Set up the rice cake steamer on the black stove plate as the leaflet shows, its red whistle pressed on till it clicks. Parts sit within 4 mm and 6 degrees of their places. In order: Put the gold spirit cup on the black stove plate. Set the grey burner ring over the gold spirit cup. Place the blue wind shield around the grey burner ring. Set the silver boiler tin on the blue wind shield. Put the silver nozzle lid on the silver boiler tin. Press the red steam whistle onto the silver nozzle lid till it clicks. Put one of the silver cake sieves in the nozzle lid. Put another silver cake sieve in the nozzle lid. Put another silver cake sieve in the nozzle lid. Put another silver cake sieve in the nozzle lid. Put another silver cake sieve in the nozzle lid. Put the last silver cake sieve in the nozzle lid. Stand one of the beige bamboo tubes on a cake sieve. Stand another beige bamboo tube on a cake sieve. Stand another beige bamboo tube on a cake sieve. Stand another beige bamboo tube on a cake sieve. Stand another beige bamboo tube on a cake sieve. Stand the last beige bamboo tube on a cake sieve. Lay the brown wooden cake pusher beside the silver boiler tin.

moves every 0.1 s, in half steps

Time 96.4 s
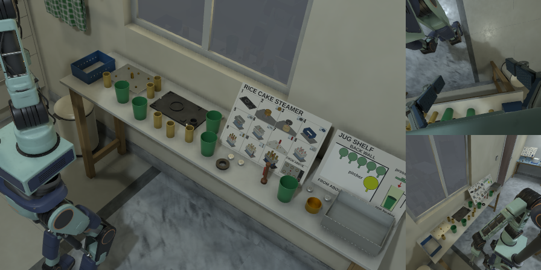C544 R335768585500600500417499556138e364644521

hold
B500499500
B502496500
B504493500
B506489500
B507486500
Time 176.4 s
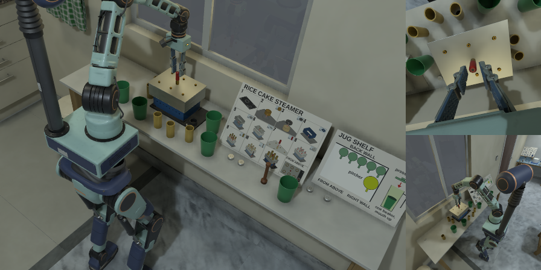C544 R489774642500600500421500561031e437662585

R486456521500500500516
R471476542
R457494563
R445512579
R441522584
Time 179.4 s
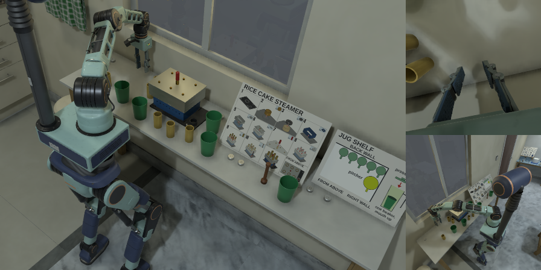C544 R440816705500600500421500561047e418711627

B502532500
B502535500
B502537500
B502537500
B503537500
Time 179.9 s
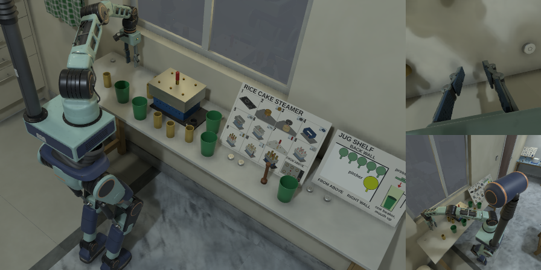C544 R424816717500600500421500561047e403711638

B503538499
B502538499
B502537500
B502535500
B502533500
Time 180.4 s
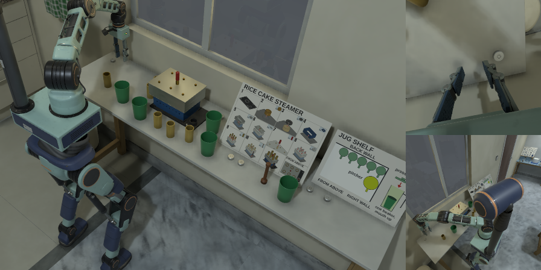C544 R408816729500600500421500561047e387711650

B502531500
B502528500
B502524500
B501520500
B501517500
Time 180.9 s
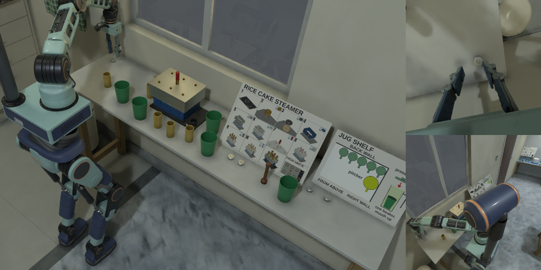C544 R398816737500600500421500561047e375711659

B501513500
B501508500
B500504500
hold
hold
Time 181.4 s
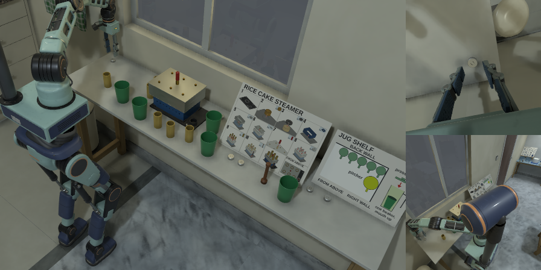C544 R395816739500600500421500561047e372711662

hold
R502526499
R503552497
R501556496
R500542498
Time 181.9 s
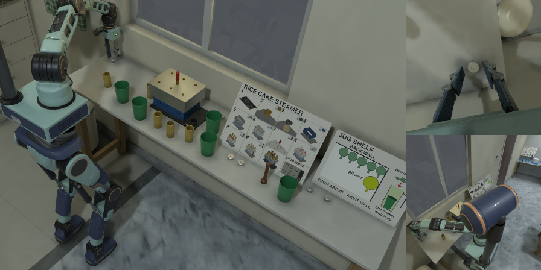C544 R396825739500600500421500561047e373716663

R500524500
hold
hold
R500500500500500500460
R500500500500500500460
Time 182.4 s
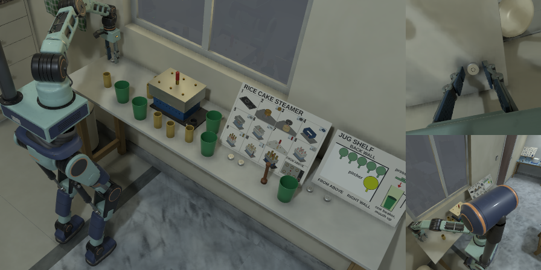C544 R396827739500600500421500561041e373718663

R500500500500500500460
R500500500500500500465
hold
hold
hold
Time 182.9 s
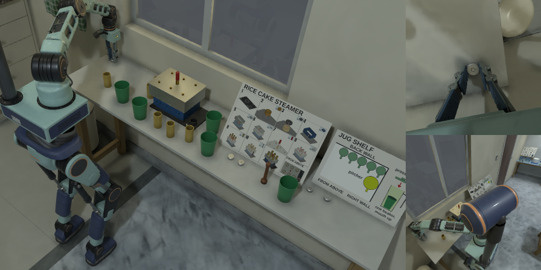C544 R396827739500600500421500561027e373718663

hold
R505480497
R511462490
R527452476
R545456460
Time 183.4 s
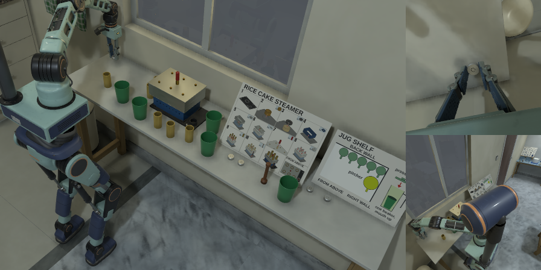C544 R400819735500600500421500561028e373711662

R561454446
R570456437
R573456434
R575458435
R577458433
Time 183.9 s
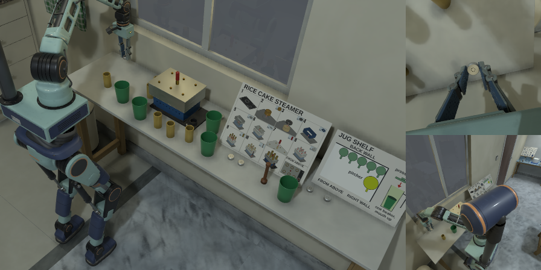C544 R419808718500600501421500561028e381692654

R575460433e528456470
R575462433e528460470
R573464434e533464469
R578464431e535466468
R578464431e535470468
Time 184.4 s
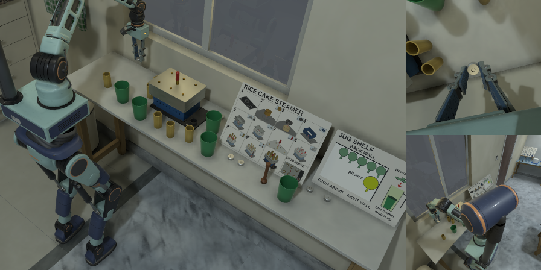C544 R440797700500600500421500561027e390681645

R577464433e535474468
R577464433e536476466
R578466431e535480468
R578466431
R575468433
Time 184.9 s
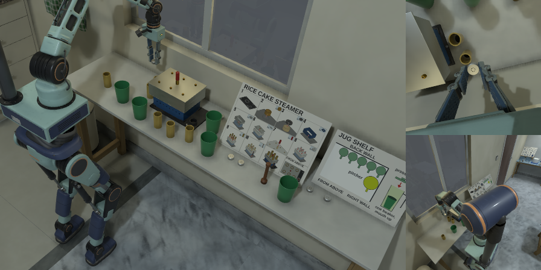C544 R461788681500600500421500561027e399674635

R578470431
R577470435
R574472436
R564480442
R551490453
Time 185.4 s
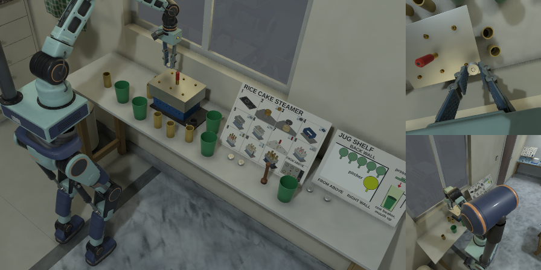C544 R480781664500600500421500561027e409672627

R529496476
R508500492
hold
hold
R500520500500500502500
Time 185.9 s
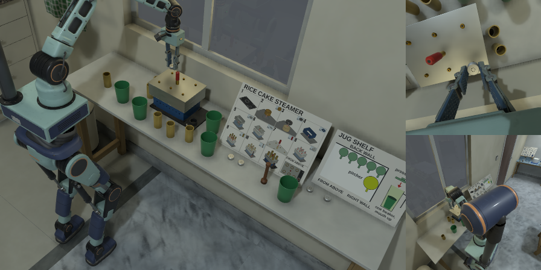C544 R482781662501600500421501561027e411673626

R502538500
R502536500
R500522500
R500516500
R500514500
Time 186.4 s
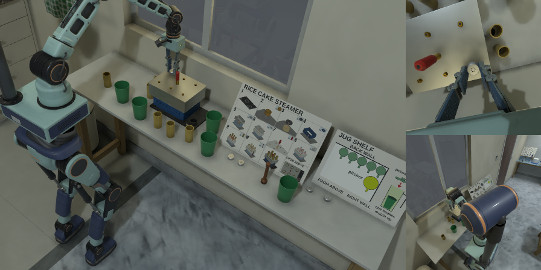C544 R482789662500600500421500561027e414676628

R500510500
hold
hold
R500502500500500500515
hold
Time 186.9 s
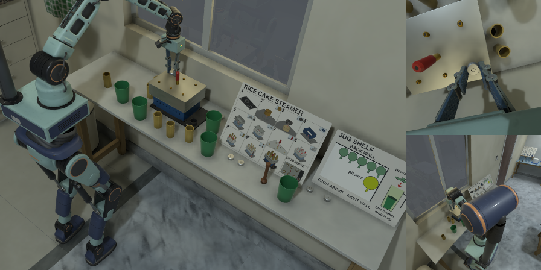C544 R482790662500600500421500561029e414676628

hold
hold
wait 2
R498490501
R497472503
R489464512500502500504
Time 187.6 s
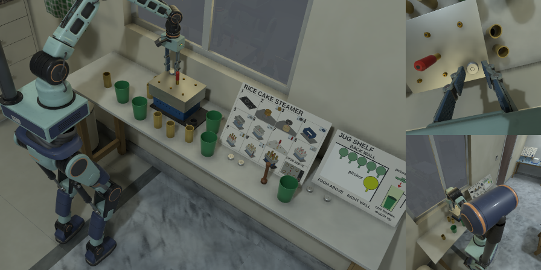C544 R482787662500600500421500561043e413675627

R477468527500506500500e473488508
R458476543500508500500e464492518
R443480560500510500500
R433484567500512500500
R430488571500512500500
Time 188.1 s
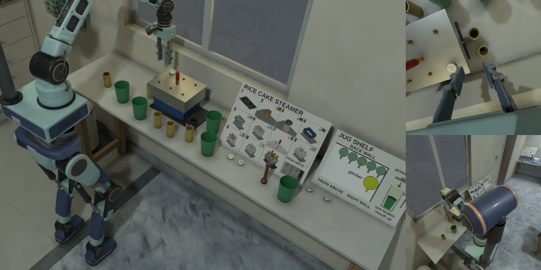C544 R470780675500600500426500567047e404673631

R430492573500512500500
R430494573500512500500
R429496575500514502500
R429498575500514502500
R432500571500512500500
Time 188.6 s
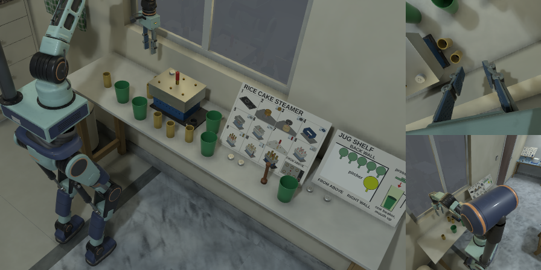C544 R451779695500600500435500576047e393675638

R431502569502512500500
R439506561502510500500
R449510553500508500500
R468512535500506500500
R486506515
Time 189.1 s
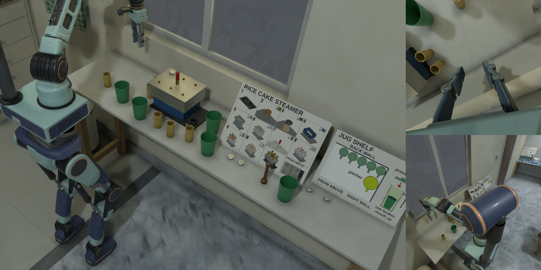C544 R436781710500600499442500581047e387680644

hold
hold
hold
B500498500
B500495500
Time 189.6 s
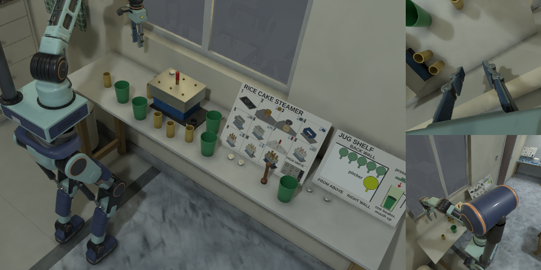C544 R436781710500600500442500581047e387680644

B499492500
B499490500
B499487500
B499485500
B499483500
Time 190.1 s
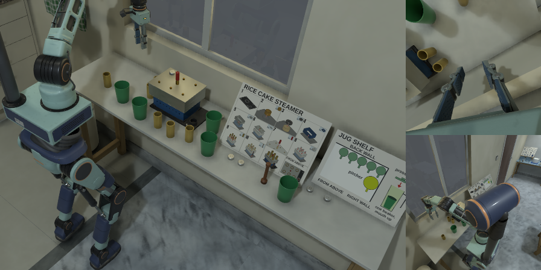C544 R441781706500600500442500581047e392680640

B499481500
B499478499
B499476499
B499473500
B498472500
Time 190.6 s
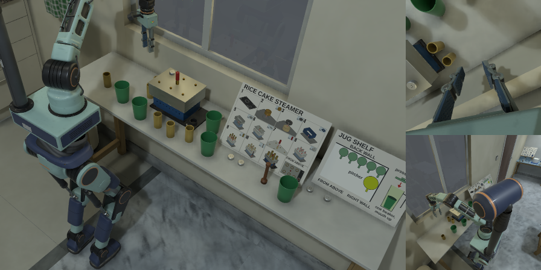C544 R451781699500600500442500581047e402680633

B498470500
B498469499
B498467500
B498466500
B498464500
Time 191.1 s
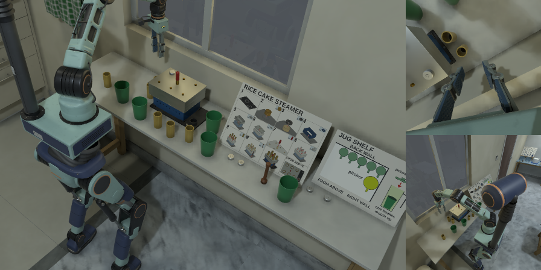C544 R464781688500600500442500581047e415680623

B498463499
B498462499
B497462500
B497460500
B498460499
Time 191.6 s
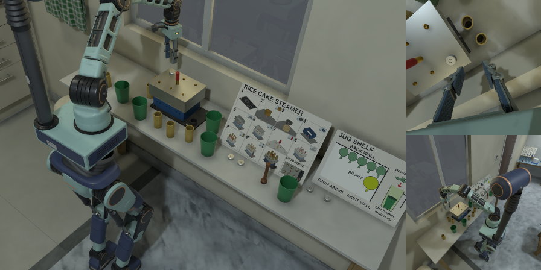C544 R481781676500600500442500582047e432680610

B498460499
B498460500
B497459500
B497460500
B498460499
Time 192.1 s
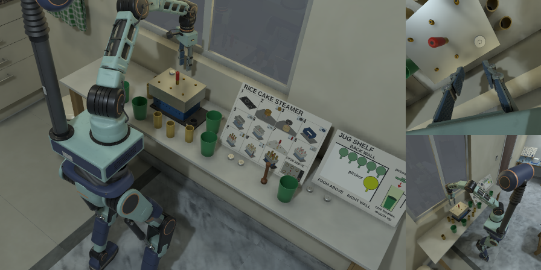C544 R499781662500600500442500582047e450680596

B498461499
B498462500
B497462500
B498463500
B498464499
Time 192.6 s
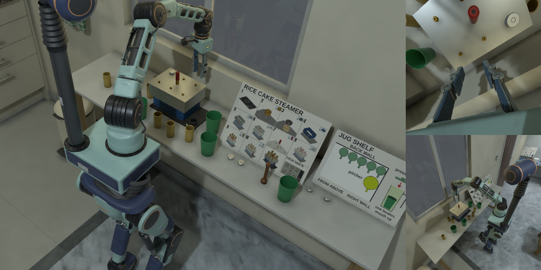C544 R516781649500600500442500582047e466680584

B498466499
B498468500
B498469500
B498471500
B498472499
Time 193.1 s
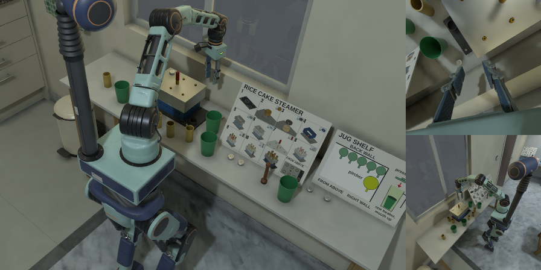C544 R530781639500600500442500582047e480680573

B499474500
B499476500
B499479500
B498481499
B499483500
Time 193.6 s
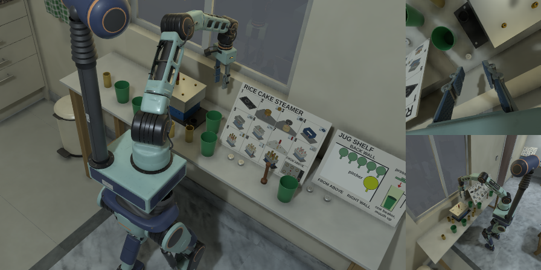C544 R540781631500600500443500582047e490680565

B499485500
B499487500
B499490500
B500493500
B500496500
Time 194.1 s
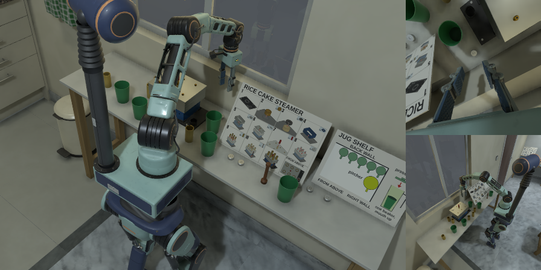C544 R545781627500600500443500582047e495680561

B500498500
hold
hold
R500526500
R500554502
